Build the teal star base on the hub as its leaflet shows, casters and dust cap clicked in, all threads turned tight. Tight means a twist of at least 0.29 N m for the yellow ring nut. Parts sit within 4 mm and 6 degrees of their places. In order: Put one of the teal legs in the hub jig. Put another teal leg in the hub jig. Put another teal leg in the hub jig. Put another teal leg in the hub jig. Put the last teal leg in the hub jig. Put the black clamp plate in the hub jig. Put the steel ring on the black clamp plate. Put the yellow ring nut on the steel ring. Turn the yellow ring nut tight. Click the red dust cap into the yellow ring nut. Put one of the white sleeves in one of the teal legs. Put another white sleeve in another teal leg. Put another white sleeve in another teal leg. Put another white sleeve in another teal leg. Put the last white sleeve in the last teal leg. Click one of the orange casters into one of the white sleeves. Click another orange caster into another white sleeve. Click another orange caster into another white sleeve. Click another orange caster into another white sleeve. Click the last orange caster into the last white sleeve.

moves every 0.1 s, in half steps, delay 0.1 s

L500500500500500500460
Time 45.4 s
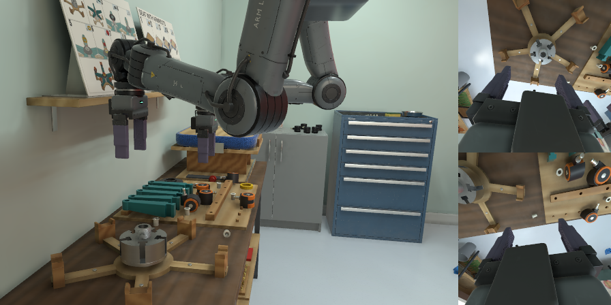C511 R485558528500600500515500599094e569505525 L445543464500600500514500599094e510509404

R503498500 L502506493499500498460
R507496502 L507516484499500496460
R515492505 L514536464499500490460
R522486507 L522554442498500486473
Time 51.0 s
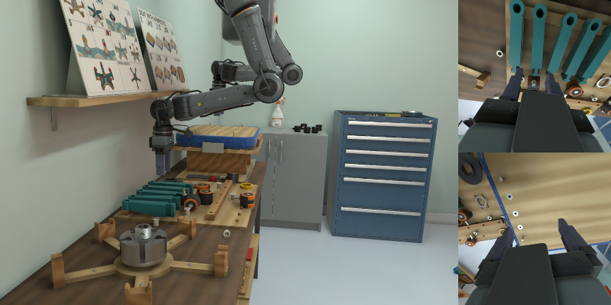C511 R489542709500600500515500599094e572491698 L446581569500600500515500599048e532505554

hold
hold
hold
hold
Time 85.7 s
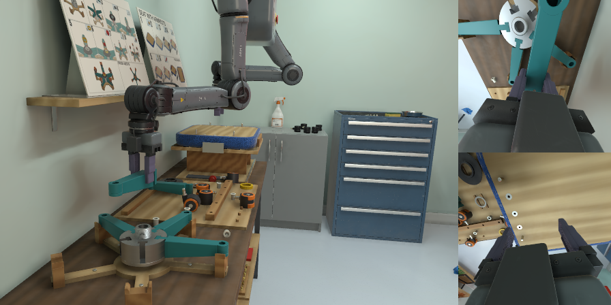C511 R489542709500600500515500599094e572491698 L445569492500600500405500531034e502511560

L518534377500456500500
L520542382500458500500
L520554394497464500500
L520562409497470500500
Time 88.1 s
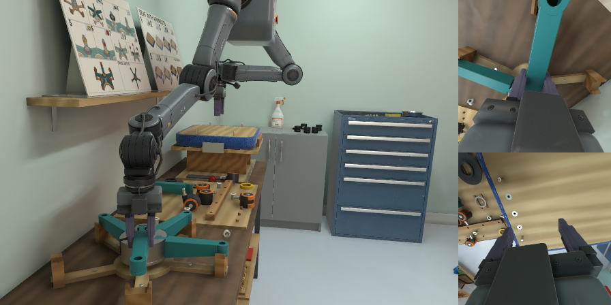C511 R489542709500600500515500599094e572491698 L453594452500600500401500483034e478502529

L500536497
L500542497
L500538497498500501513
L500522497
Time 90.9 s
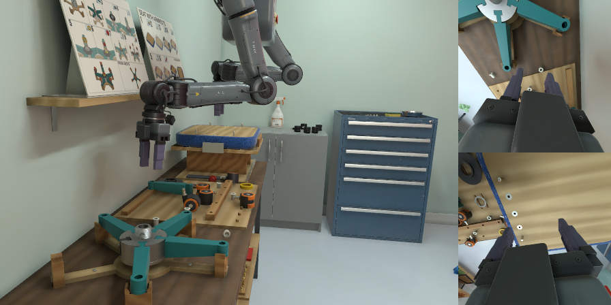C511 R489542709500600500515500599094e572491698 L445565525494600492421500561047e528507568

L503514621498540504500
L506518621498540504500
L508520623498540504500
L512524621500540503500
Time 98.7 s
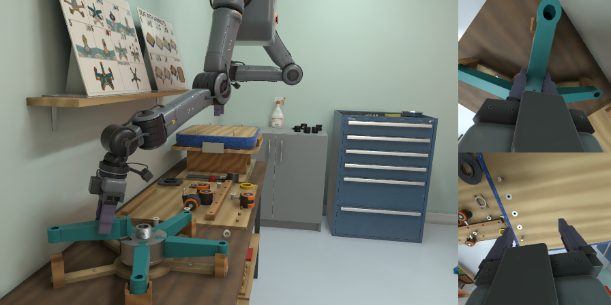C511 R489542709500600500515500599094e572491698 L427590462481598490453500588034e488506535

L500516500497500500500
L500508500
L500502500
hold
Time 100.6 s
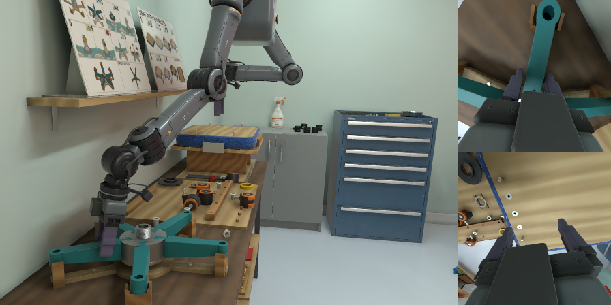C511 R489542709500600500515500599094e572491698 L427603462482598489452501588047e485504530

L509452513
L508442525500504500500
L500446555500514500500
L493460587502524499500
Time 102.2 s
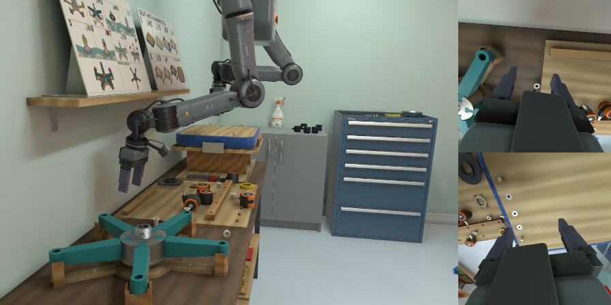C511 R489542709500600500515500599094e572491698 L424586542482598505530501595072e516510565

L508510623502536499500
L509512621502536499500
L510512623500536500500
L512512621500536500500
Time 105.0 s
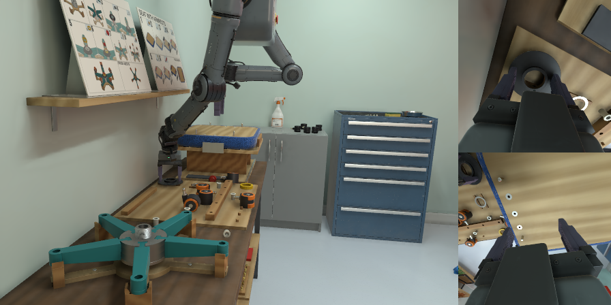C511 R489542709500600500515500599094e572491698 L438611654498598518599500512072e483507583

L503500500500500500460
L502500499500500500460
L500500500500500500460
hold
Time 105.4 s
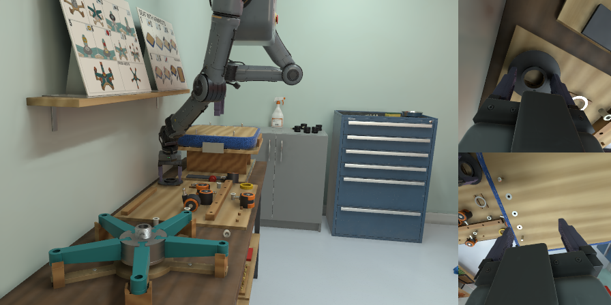C511 R489542709500600500515500599094e572491698 L439611654498598518599500512064e484507582

L500500500500500500460
L500500500500500500490
L500500500500500500490
L500500500500500500490
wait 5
L500486500
L499472496500498500500
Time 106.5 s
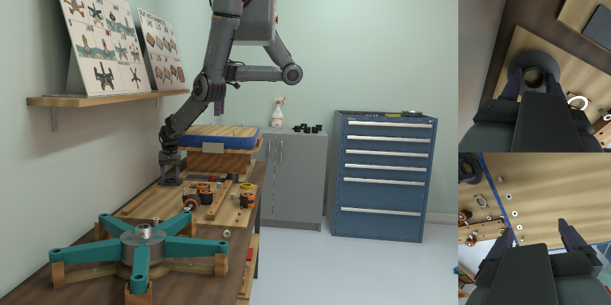C511 R489542709500600500515500599094e572491698 L439611654498598517599500512052e484507582

L493468477500490500500
L487470454500480500500
L485472424500468500500
L482476402500458500500
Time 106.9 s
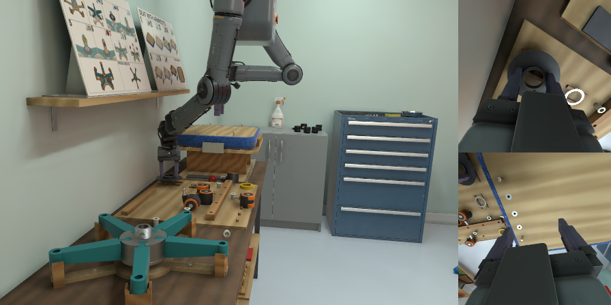C511 R489542709500600500515500599094e572491698 L437604648497598517598500520052e489509575

L482478387500452500500
L482480384500448500500
L485482381500448500500
L487482380500450500500
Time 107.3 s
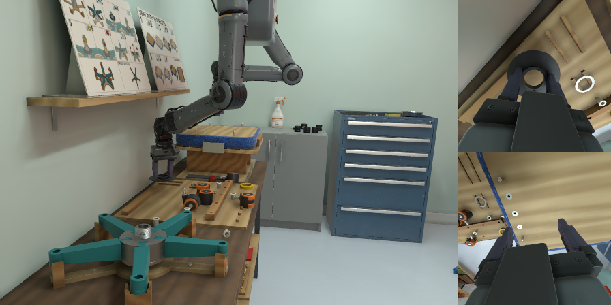C511 R489542709500600500515500599094e572491698 L434599624491598515585499553052e502511561

L491482379500450500500
L492484380498448501500
L494486379498448501500
L495486378500450500500
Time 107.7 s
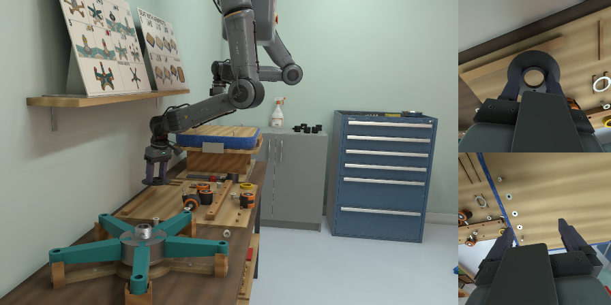C511 R489542709500600500515500599094e572491698 L432596597486598511558499582052e516509554

L498486378500450500500
L501486378500448500500
L502486380500448500500e529494528
L505486380500450500500e519496534
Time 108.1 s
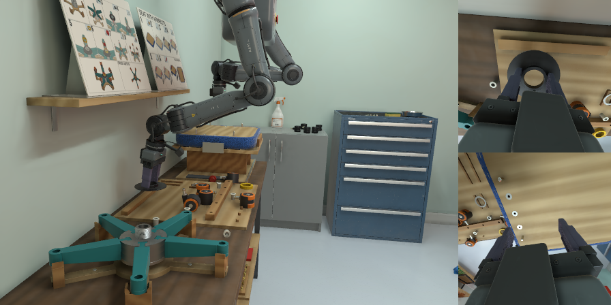C511 R489542709500600500515500599094e572491698 L432593570483598505522499598052e526507556

L507486379497450500500e506498532
L508486377497450500500e493502529
L508486377500450500500e484506527
L509486379500452500500
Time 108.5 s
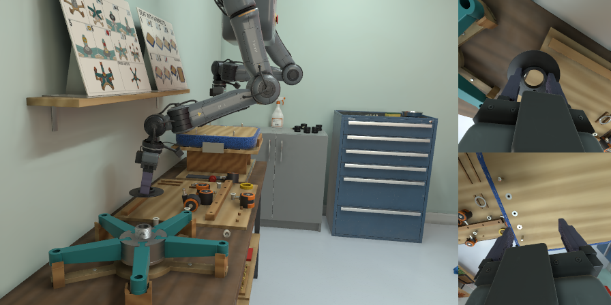C511 R489542709500600500515500599094e572491698 L435590543482598497483500598052e528507563

L515488379500452500500
L517488378498450501500
L518488379498450501500
L519488378499452498500
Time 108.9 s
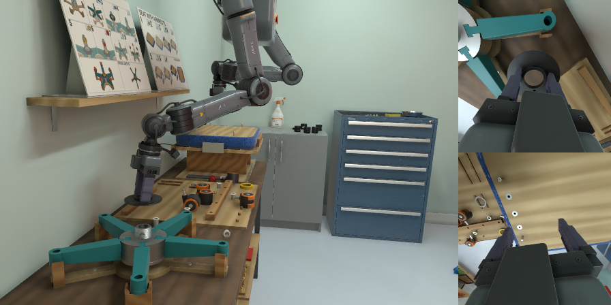C511 R489542709500600500515500599094e572491698 L439588516484598491447499585052e520509567

L522490378499452498500
L523490380500452500500
L526492389498456501500
L523494401497462500500
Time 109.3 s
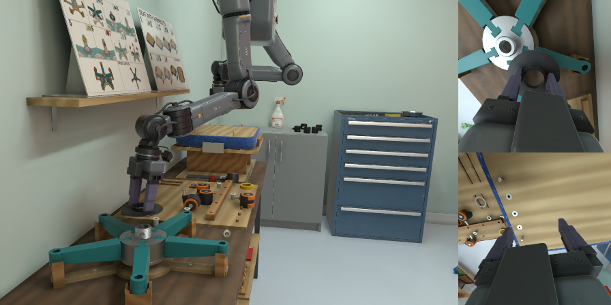C511 R489542709500600500515500599094e572491698 L444586489489598486420499560052e509511562

L518500429499472498500
L510502457500484500500
L504502483500494500500
L502500496
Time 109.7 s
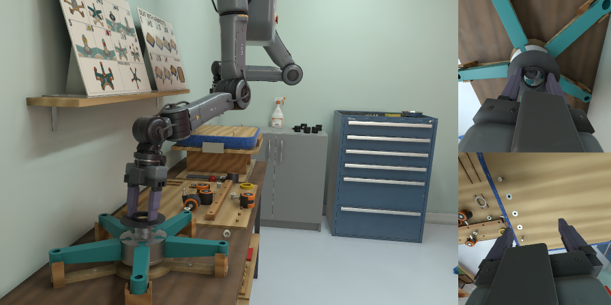C511 R489542709500600500515500599094e572491698 L449586473492598484409499541052e504511554

hold
hold
L500508500
L502520499
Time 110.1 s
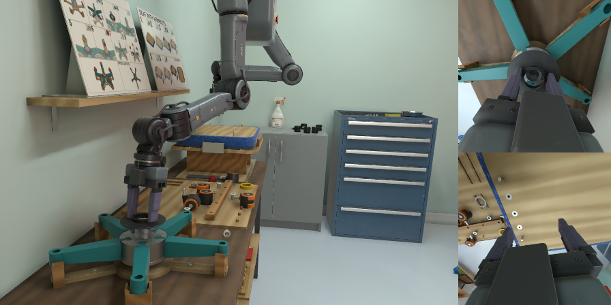C511 R489542709500600500515500599094e572491698 L449586472492598484408500540052e503511553

L502526499
L499528498
L499530498
L500528500500500500511
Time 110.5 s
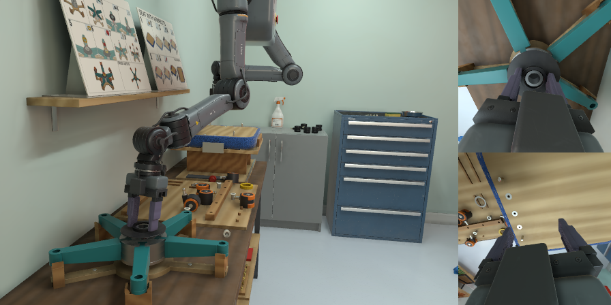C511 R489542709500600500515500599094e572491698 L449593472492598484408500540052e503511552

L500516500
L500504500
hold
hold
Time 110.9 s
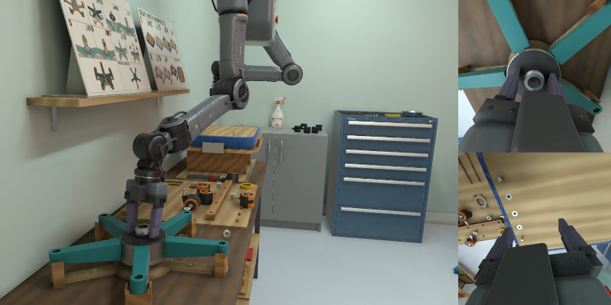C511 R489542709500600500515500599094e572491698 L449596472492598484408500540063e502511550

hold
hold
hold
L500484503
L502468506500500500505
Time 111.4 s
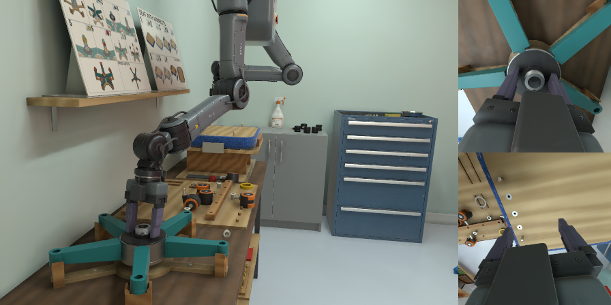C511 R489542709500600500515500599094e572491698 L449595472493598484408500540063e502511550

L503458510
L503456519500502500500
L498464541500508500500
L493478566502514499500
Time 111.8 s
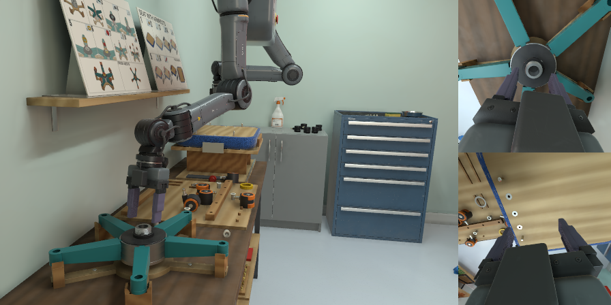C511 R489542709500600500515500599094e572491698 L449586476492598484409500542066e505511555

L491486594503518497500
L491490613503524497500
L496494622503526497500
L499498622504526499500
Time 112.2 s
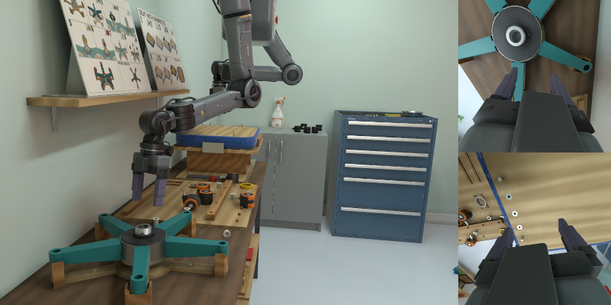C511 R489542709500600500515500599094e572491698 L447583498491599487417500556068e513510566

L499500622504526499500e565482521
L502502622503526497500e571478494
L506506621503526497500e567478482
L506508621503528497500
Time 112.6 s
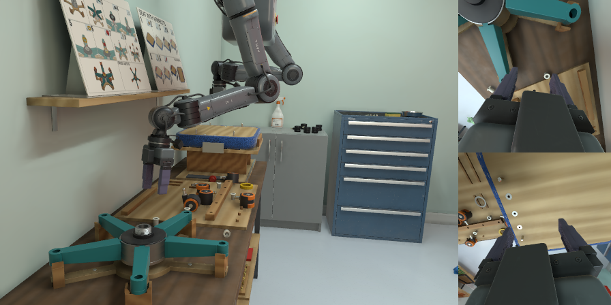C511 R489542709500600500515500599094e572491698 L447583525491599491429500571068e528506570

L506510621503528497500
L511512620503528497500
L513512620503526497500
L516514623503526497500
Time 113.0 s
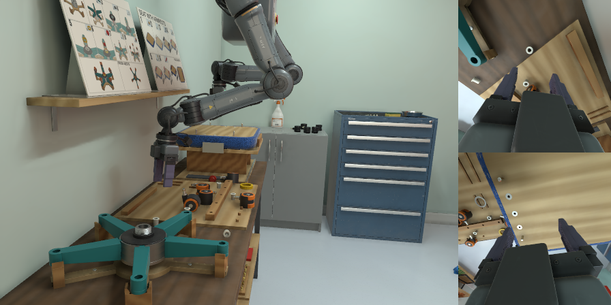C511 R489542709500600500515500599094e572491698 L449585552491599494446500584068e539502561

L519516623505528496500
L521518619503528495500
L523520620502526496500
L525520618502526496500
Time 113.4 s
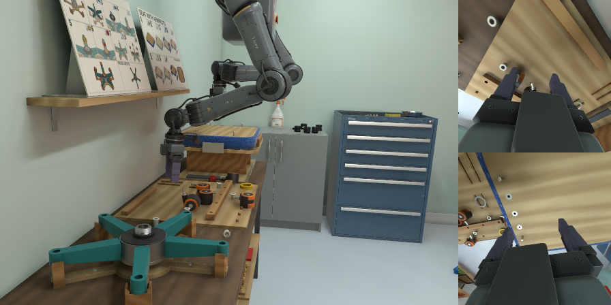C511 R489542709500600500515500599094e572491698 L452589579493600497464500593068e536503549

L528522618502528496500
L529524617502528496500
L531526616502526496500
L532526615502526496500
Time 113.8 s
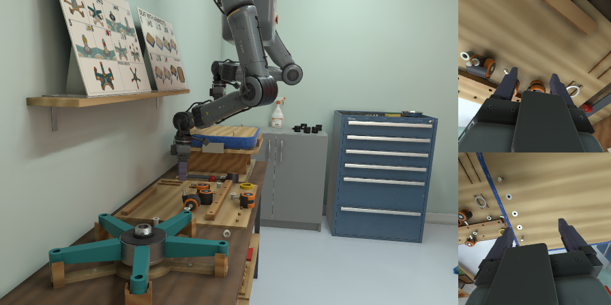C511 R489542709500600500515500599094e572491698 L458594605496600499484501599068e524507548

L535528615502526496500
L537532611502526496500
L539534604502524496500
L536532591500520497500
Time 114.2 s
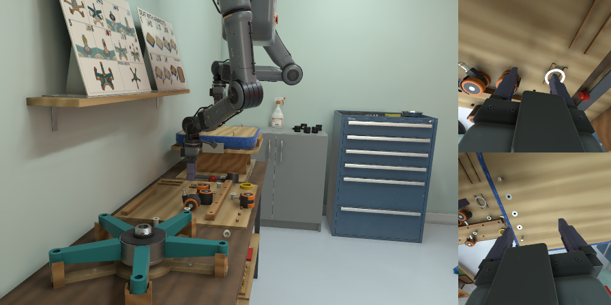C511 R489542709500600500515500599094e572491698 L465601630498600500504500600068e514510561

L526526564500514497500
L516520537502510499500
L509510513
hold
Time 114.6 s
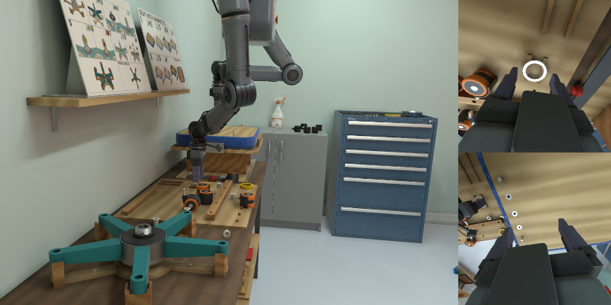C511 R489542709500600500515500599094e572491698 L470606642500600500514500599068e510510573

L500500500
hold
L500502500
L499512498
L499524498
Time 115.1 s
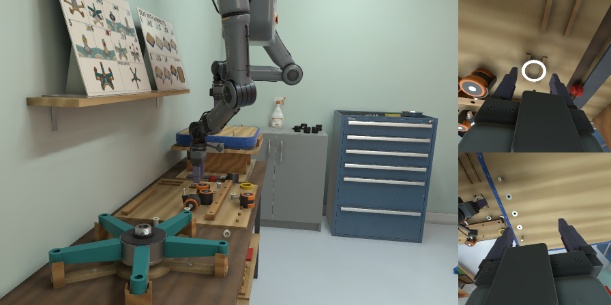C511 R489542709500600500515500599094e572491698 L470607642500600500514500599068e510510573

L499528498
L500526500
L499516498
hold
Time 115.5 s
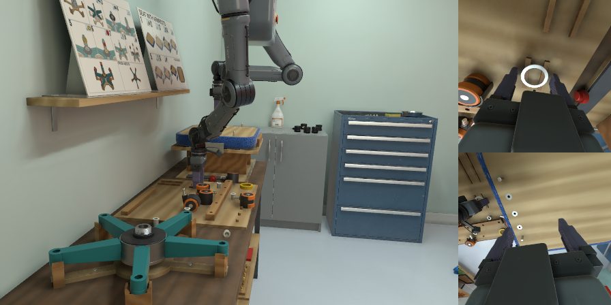C511 R489542709500600500515500599094e572491698 L470613642500600500514500599068e509510576

hold
L501500502500500500460
L501500502500500500460
L500500500500500500460
L500500500500500500460
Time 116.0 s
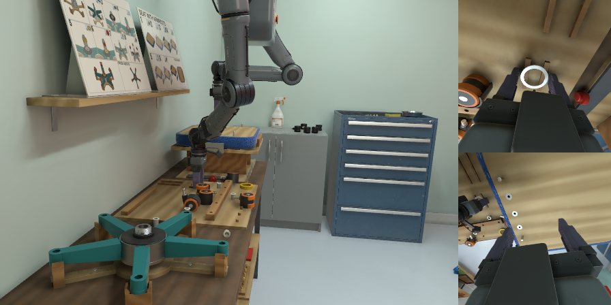C511 R489542709500600500515500599094e572491698 L470613642500600500514500599056e508510577

L500500500500500500490
L500500500500500500490
L500500500500500500490
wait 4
L499484498
L496464493500502500500
L487450469500506500500
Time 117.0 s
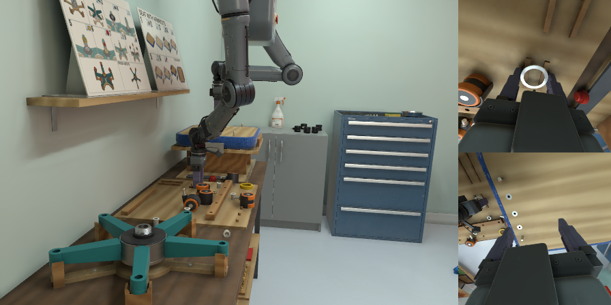C511 R489542709500600500515500599094e572491698 L470612642500600500514500599055e509510576

L477442443499510498500
L468446414499516498500
L463456398500520500500
L462466388500520500500
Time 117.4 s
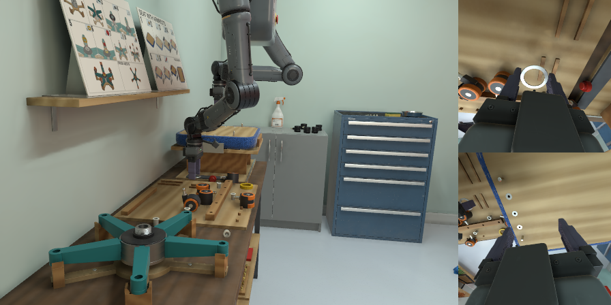C511 R489542709500600500515500599094e572491698 L466600630500600500522500598055e512511561

L464472384500520500500
L466476384498520501500
L469478384498522501500
L469482384500522500500
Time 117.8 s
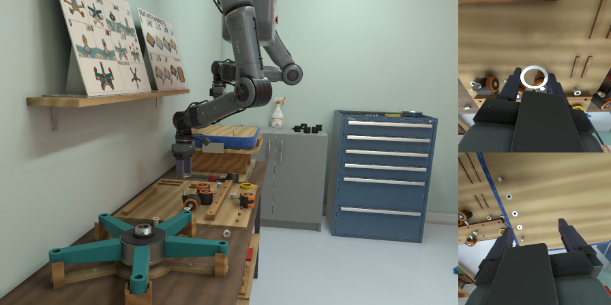C511 R489542709500600500515500599094e572491698 L458593605500600500537500593055e520508546

L472484382499520498500
L474484383497520500500
L474486380498522501500
L477486380500522500500e519498531
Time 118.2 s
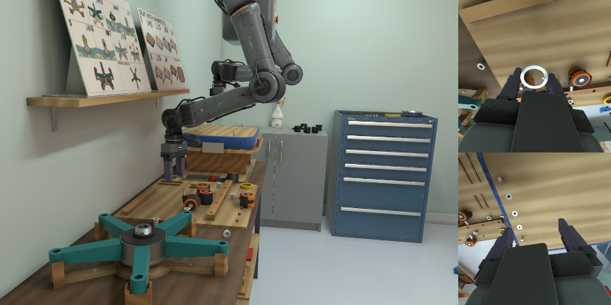C511 R489542709500600500515500599094e572491698 L453589579500600500552500585055e531504546

L481488379500520500500e503504537
L481488377498520501500e488510539
L486490375499522498500e473514533
L488492376499522498500e457516521
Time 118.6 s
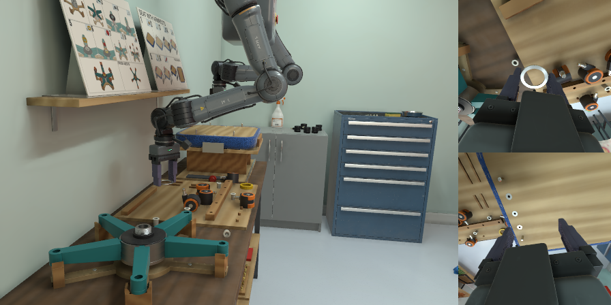C511 R489542709500600500515500599094e572491698 L449586552500600500565500576055e533505554

L488492376498520501500e449518505
L491492376497520500500e444518487
L494492376499522498500e441512469
L495494378500522500500
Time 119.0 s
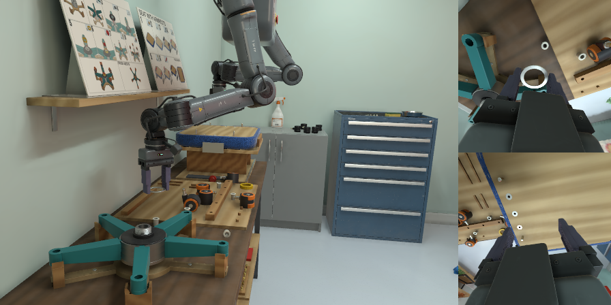C511 R489542709500600500515500599094e572491698 L447585525500600500577500564055e522509556

L498496375500520500500
L502500377499520498500
L504502378499522498500
L506508384498520501500
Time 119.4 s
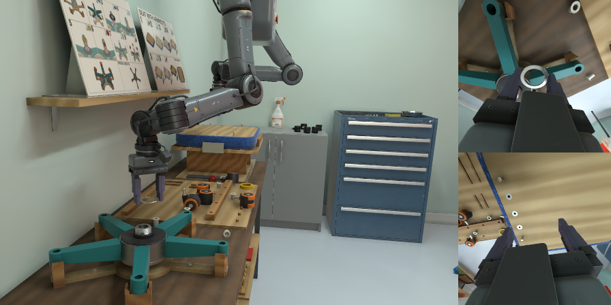C511 R489542709500600500515500599094e572491698 L447584497500600500587499550055e511508541

L508512396498516501500
L507518428500512500500e489478447
L505518459500508500500
L503512485
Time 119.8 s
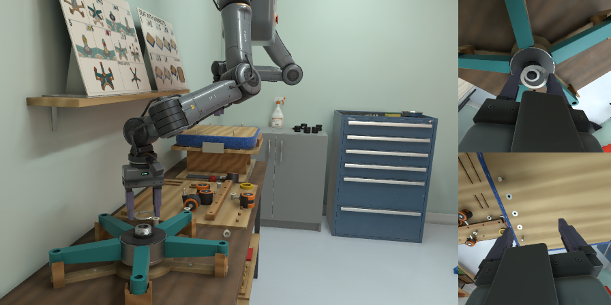C511 R489542708500600500515500599094e572491698 L449587475500600500592500538055e508502523

hold
hold
hold
hold
hold
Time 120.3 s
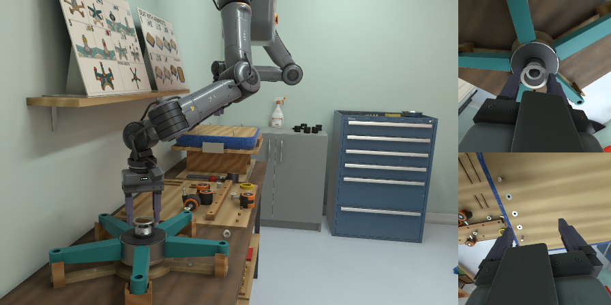C511 R489542709500600500515500599094e572491698 L450588473500600500593500537055e508501521

L498510501498500501500
L498518501497500500500
L500520503
L500520500
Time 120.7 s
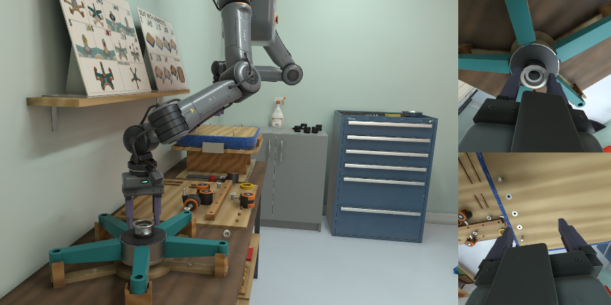C511 R489542709500600500515500599094e572491698 L449591474500600499593500537055e508501521

L500520500
L500518500500500500510
L500510500
L500504500
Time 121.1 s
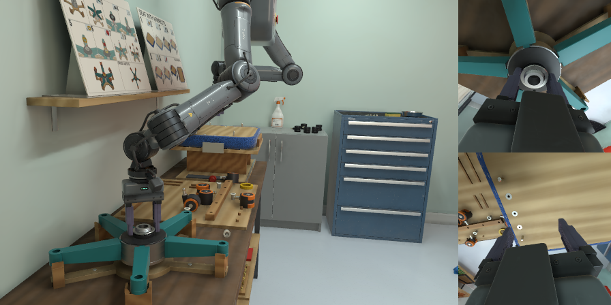C511 R489542709500600500515500599094e572491698 L449595474501600499593500537055e507501520

hold
hold
hold
L498484501
L500468503500500500505
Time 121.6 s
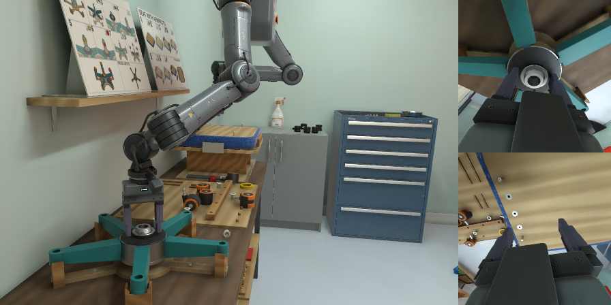C511 R489542709500600500515500599094e572491698 L449595474500600499593500537065e507501520

L501462507500502500500
L503464516500506500500
L507476539500518500500
L512490566502528499500e533512535
